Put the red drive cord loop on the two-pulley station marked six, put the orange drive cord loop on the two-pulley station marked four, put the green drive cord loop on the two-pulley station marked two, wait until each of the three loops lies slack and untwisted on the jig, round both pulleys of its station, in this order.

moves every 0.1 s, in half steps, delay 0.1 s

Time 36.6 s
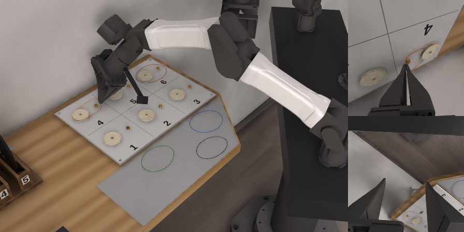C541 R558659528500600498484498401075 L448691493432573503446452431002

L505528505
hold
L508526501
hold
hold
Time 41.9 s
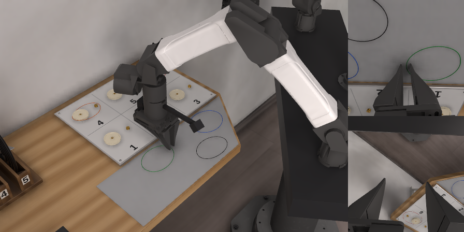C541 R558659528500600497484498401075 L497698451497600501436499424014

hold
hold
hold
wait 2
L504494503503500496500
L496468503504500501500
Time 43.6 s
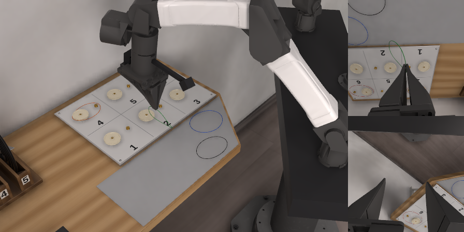C541 R558659528500600497484498401075 L487666455485599503434493426002

L449510582500508512500
L456510573501506510500
L471506553501504506500
L484508532499502504500
L498512516
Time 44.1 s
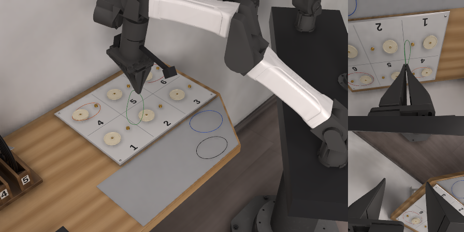C541 R558659528500600497484498401075 L475665471474596507431486429002

hold
hold
hold
L499500504
hold
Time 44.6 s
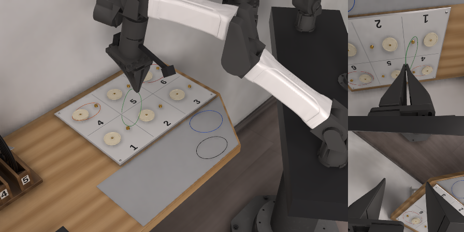C541 R558659528500600497484498401075 L475667472475597506431486429002

hold
hold
hold
hold
hold
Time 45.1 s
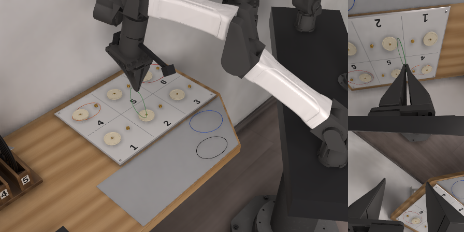C541 R558659528500600497484498401075 L475666472474596507431486429002

hold
hold
hold
hold
hold
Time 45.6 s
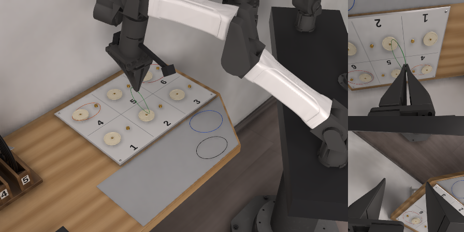C541 R558659528500600497484498401075 L475666472474596507431486429002

hold
hold
hold
hold
hold
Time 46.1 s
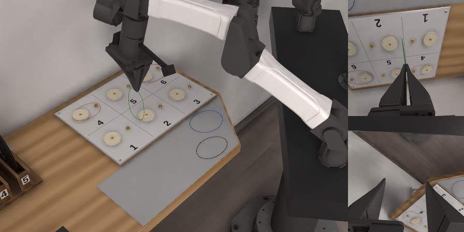C541 R558659528500600497484498401075 L475666472474596507431486429002

hold
hold
hold
hold
hold
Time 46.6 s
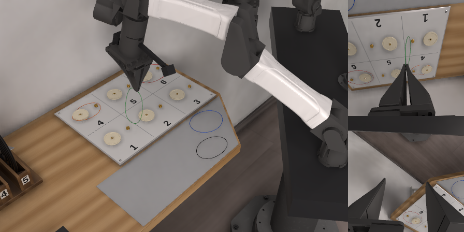C541 R558659528500600497484498401075 L475666472474596507431486429002

hold
hold
hold
hold
hold
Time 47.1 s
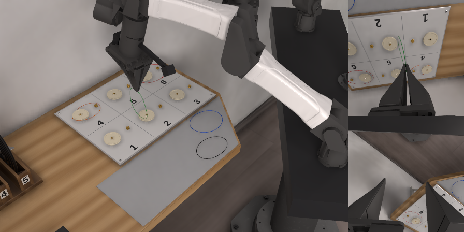C541 R558659528500600497484498401075 L475666472474596507431486429002

hold
hold
hold
hold
hold
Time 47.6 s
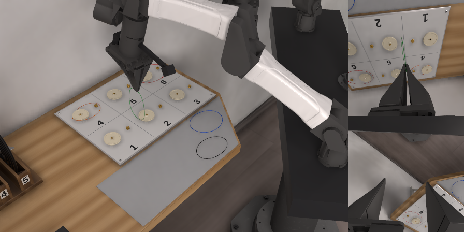C541 R558659528500600497484498401075 L475666472474596507431486429002

hold
hold
hold
hold
hold
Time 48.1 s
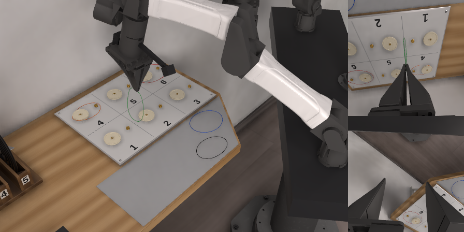C541 R558659528500600497484498401075 L475666472474596507431486429002

hold
hold
hold
hold
hold
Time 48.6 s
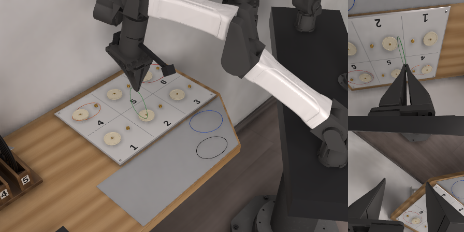C541 R558659528500600497484498401075 L475666472474596507431486429002

hold
hold
hold
hold
hold
